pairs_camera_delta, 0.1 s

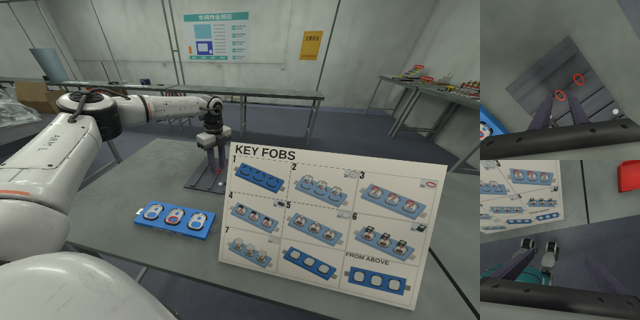R 292 156 109, 0 82 57, 85 30 -43, 128. L -93 33 671, 0 82 57, 68 -41 60, 37. Base. Camera 1263, 0 -82 -57

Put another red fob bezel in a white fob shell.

L: position x=+0 y=+6 z=+4 grip=-13 | base forward=+0 left=+0 turn_left=+0.0
